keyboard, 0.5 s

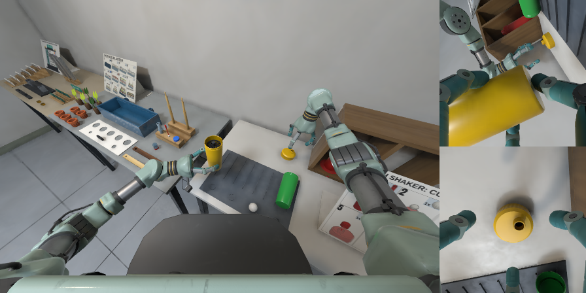R 391 545 522, -1 100 0, 24 0 -97, 92, tips 0 -54 147, 47 27 147, -47 27 146. L -21 496 353, 99 0 16, 0 100 0, 56, tips 0 32 146, 33 -19 146, -34 -19 146. Base. Head 0 48. Camera 1444, 0 75 67, 100 0 0

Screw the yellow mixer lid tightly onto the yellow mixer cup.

R> a2 L> x16
